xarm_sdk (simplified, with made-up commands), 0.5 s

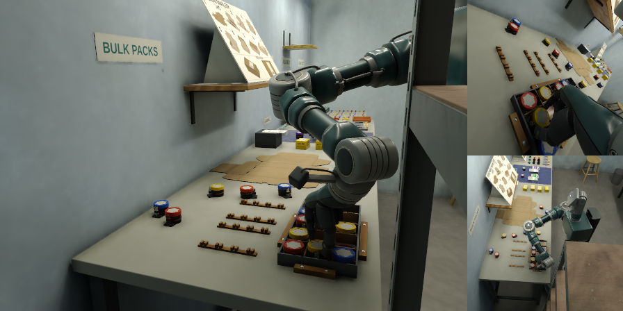R 337 113 41, 1 -2 -100, 33 -94 2, 24, tips 15 19 124, 15 73 125, 7 45 63, -10 42 56, -22 42 51. Base. Camera 427 739 367, 11 -97 -23, -99 -11 -3
arm.set_servo_cartesian([337.4, 113.0, 40.6, 178.7, -0.2, 19.5])
arm.set_gripper_position(216)
arm.move_thumb(15.0, 19.4, 124.0)
arm.move_index(14.6, 72.7, 125.4)
arm.move_middle(6.7, 44.8, 62.8)
arm.move_ring(-10.1, 42.3, 56.0)
arm.move_little(-21.9, 42.0, 50.9)
base.move(0.0, 0.0, 0.0)

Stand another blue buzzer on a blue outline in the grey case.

arm.set_servo_cartesian([338.6, 111.5, 51.6, 178.7, -0.2, 19.3])
arm.set_gripper_position(268)
arm.move_thumb(14.9, 16.0, 124.0)
arm.move_index(14.5, 78.0, 125.4)
arm.move_middle(6.7, 43.8, 66.8)
arm.move_ring(-10.1, 42.4, 59.0)
arm.move_little(-20.9, 40.0, 52.9)
base.move(0.1, 0.0, 0.0)
